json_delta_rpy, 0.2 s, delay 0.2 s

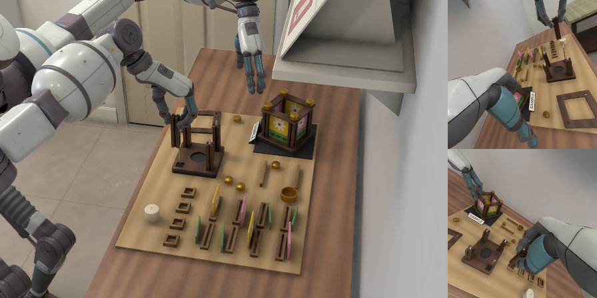R 632 164 222, 0 1 -100, 95 31 0, 13, tips 21 40 153, 34 73 155, 8 74 154. L 652 514 166, 0 -2 -100, -72 70 -1, 119, tips 21 14 152, 30 -130 154, 6 -130 154. Base. Camera 1351 -858 1114, -39 68 -62, 87 49 0

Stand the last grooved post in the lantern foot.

{"right": {"position": {"x": -6.2, "y": 10.5, "z": -7.6}, "rotation": {"roll": 0.1, "pitch": -0.4, "yaw": -0.1}, "grip": 0.00}}
